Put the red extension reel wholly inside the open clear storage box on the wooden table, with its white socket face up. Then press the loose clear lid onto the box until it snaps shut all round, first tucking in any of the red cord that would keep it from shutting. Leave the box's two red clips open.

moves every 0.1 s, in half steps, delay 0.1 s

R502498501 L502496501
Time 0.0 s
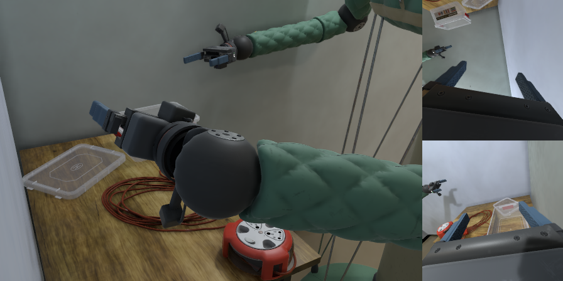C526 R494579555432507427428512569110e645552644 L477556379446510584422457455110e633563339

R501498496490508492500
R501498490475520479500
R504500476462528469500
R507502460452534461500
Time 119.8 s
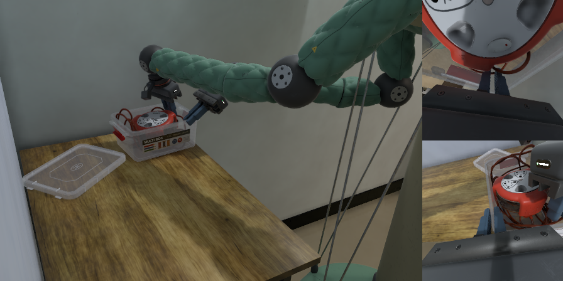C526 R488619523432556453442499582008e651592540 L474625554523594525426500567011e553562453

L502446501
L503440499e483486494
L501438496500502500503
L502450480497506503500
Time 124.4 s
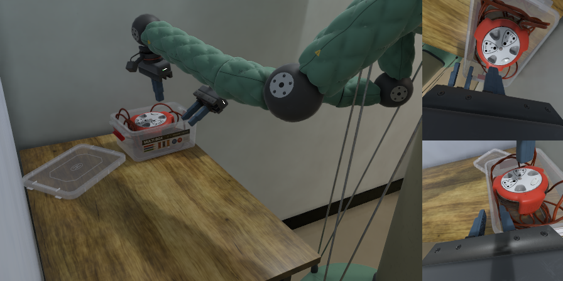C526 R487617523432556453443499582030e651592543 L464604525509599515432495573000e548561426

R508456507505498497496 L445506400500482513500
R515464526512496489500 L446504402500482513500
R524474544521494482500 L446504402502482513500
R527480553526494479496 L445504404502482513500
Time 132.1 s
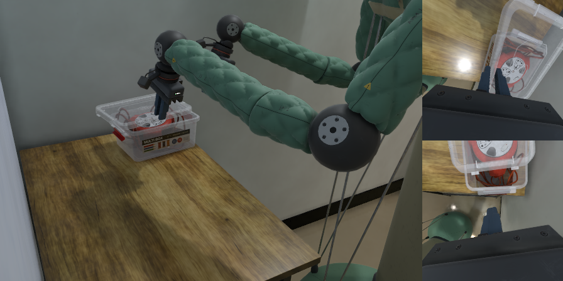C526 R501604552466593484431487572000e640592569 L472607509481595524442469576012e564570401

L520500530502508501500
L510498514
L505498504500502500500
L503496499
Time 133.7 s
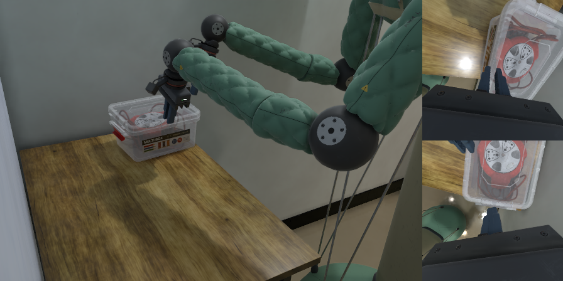C526 R490605548471593478416486552000e627591577 L475614514482595526445469578012e566572403

R444496479503464499500 L505514497
R439498476500464500500 L505516497
R430502469500466500500
R428506457502474501500
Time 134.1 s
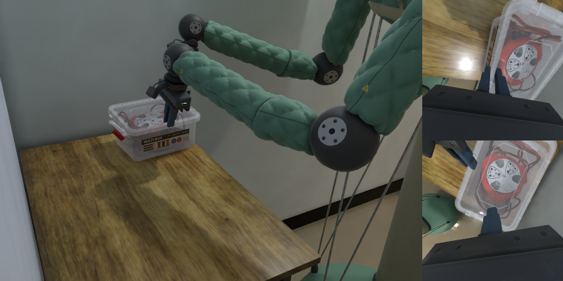C526 R474605543480594472404487525000e605587583 L475616513482595525445469578012e567572403

R427512447502486501500
R444520452 L503496499501500498500
R468526469
R489528488e484498492
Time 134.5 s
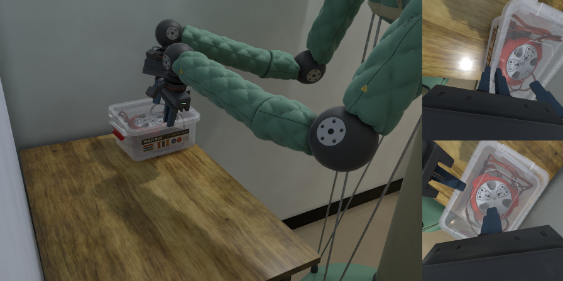C526 R462610534482594471403487519000e592586577 L475616513482595526445469578012e566572403

R499524496
R503516499 L502496501
R502510501
R501506498500500500500
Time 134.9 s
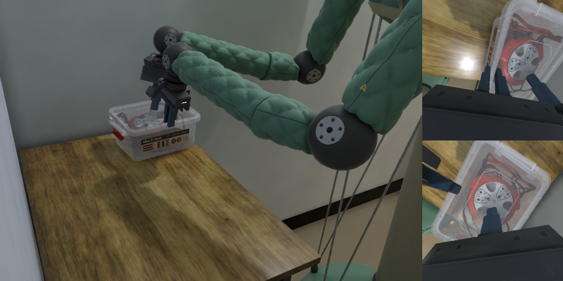C526 R461613534481594471403487519000e593586578 L475617513483596524445471578012e566572404

hold
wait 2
R503504499
R500504500 L499494502
R499504502 L499494504
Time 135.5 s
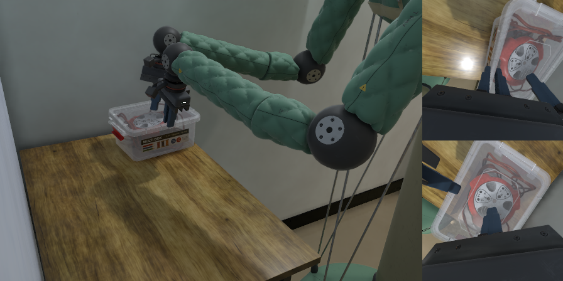C526 R461614534482594471403487519000e592586578 L475617513483596524445471578012e566572404

R499504502 L499494504
R500506500
R503508499
R503510499 L502494501
R503512499
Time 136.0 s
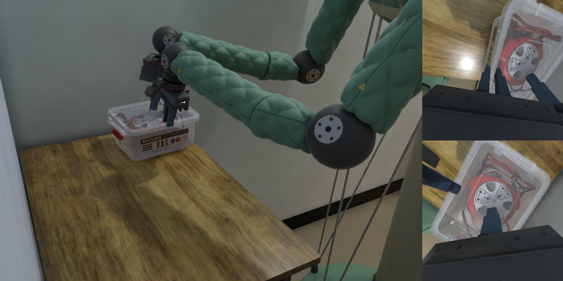C526 R461614534481594471403487519000e592586578 L474617514483596524444471578012e565572405

hold
hold
R503506499
R501500498
R500492500 L500494500501502504500
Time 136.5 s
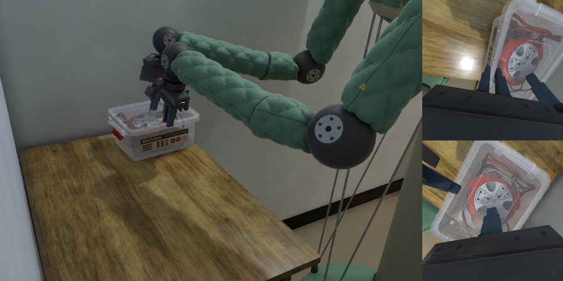C526 R460614534482594471403487519000e592586578 L474617514483596524444470578012e565572405

R500484500 L500494500499500508500
R501480498 L503496499499500508500
R503480499 L503498497499498508500
R503486499 L501500496497498510500
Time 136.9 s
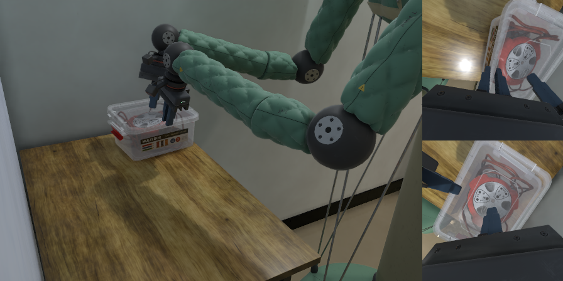C526 R460611534482594471403487519000e591586578 L474616514480595524446468578012e566572404

L501500496496500511500
L499500496494500511500
L499500496495498509500
L497500495494498511500
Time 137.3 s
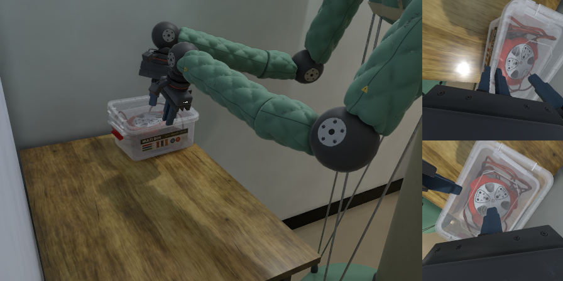C526 R460610534482594471403487519000e591586578 L474616514474594523447467578012e567573404

L496500494495498515500
L496500494494496517500
L497500495492496518500
L497498495492496518500
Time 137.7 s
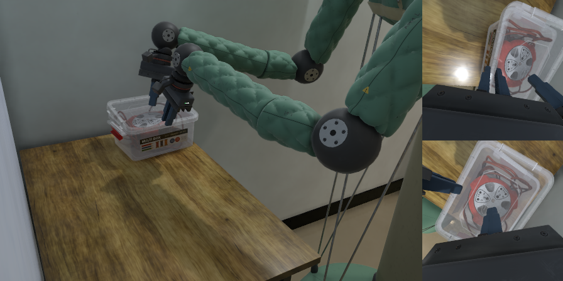C526 R460610534482594471403487519000e591586578 L473616514466592519448465578012e568573403

L497496495494496517500
L497496495494496517500
L497496495494496517500
L497496497494498517500
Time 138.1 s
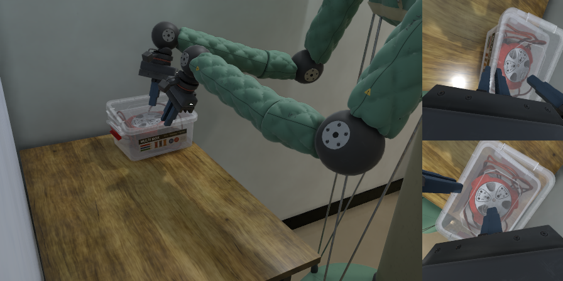C526 R460610534482594471403487519000e591586578 L473616513455588513450463578012e570574403

L497496497494498517500e498498499
L497494497496496518500
L499494497496496518500
L499494497494498517500
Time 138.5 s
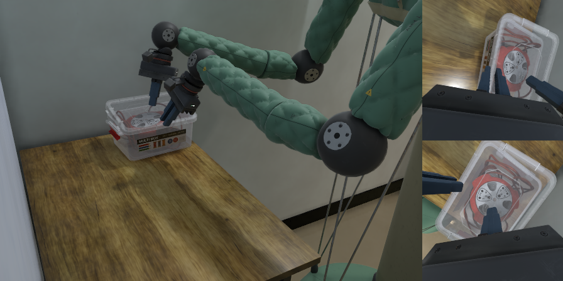C526 R460610534481594471403487519000e591586578 L472615513446583509452460578012e571575403

L499494497494498517500
L497494497496498518500
L499494497496498518500
L497494497496496518500
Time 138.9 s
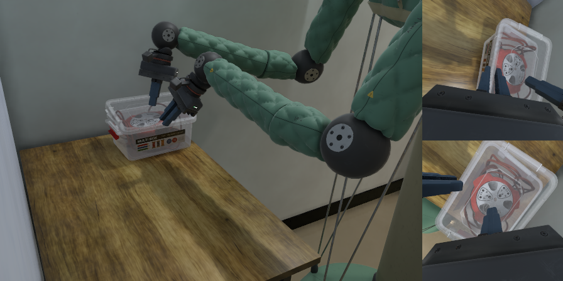C526 R460610535481594471403487519000e591586578 L471615513437577505455459579012e573576403

L499494497496496518500e499500504
L499494497496498518500
L499494497494498517500
L499492497494498517500
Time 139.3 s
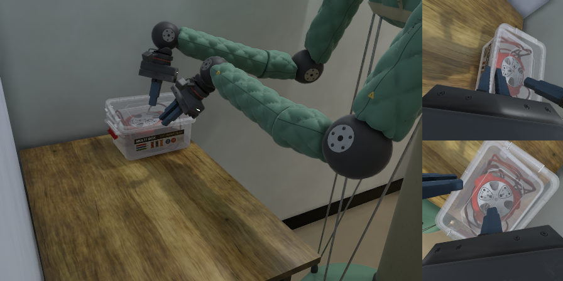C526 R460610535481594471403487519000e591586578 L470614512428570500458457580012e574576403

L499492497496498518500
L499494497496498518500
L501494498497498516500
L501494498497498516500
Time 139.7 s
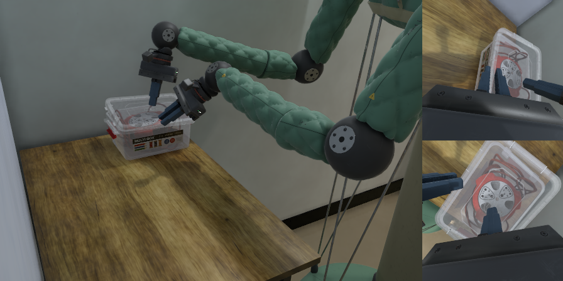C526 R460610535482594471403487519000e591586578 L470614512421561495461456581012e575577404

L499492497496498518500
L499492496494498517500e494498504
L501492496494498517500e492498506
L501494496495496515500
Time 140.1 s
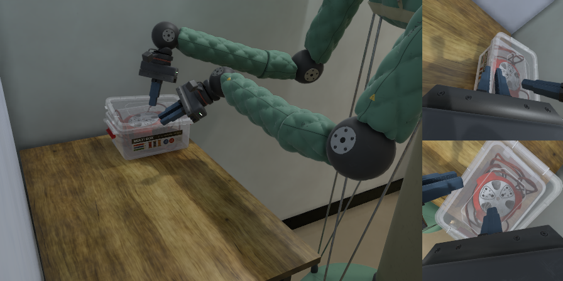C526 R460610534482594471403487519000e591586578 L469613512415552492465455582012e575577405

L501494498497496516500
L499492496495498515500
L499492496495498515500
L501492496494496517500
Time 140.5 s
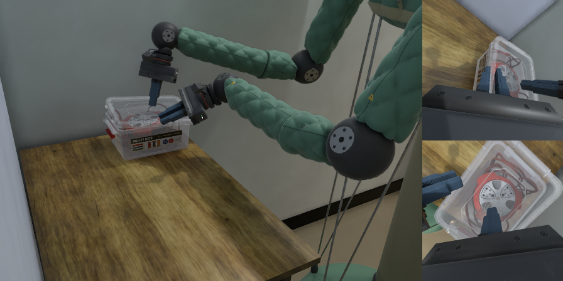C526 R460610534482594471403487519000e591586578 L469612511410542488468454583012e576578406

L501494496494496517500
L501494496495496515500
L501492498495498515500
L501492498497498516500e489496509
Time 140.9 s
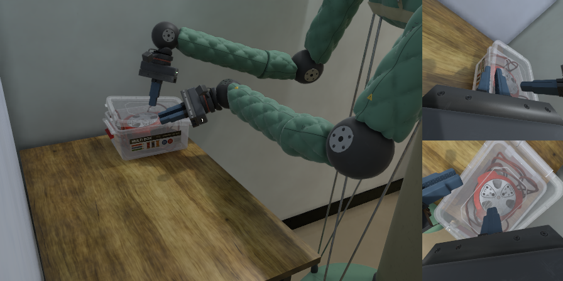C526 R460610534482594471403487519000e591586578 L469612511406531484470454584012e576579408

L503492499497498516500
L503492499495498515500
L503492499495498515500
L501492498496498518500
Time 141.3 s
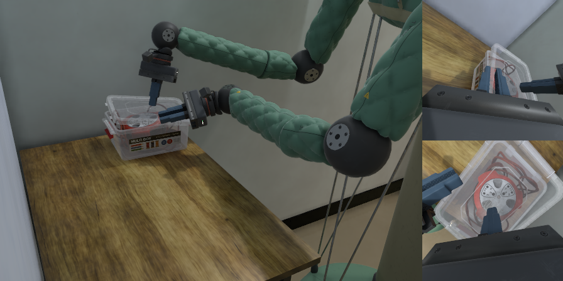C526 R460610535482594471403487519000e591586578 L469611511404520481473455585012e575578409

L501492496496498518500
L503494497496498511500
L503496497
hold
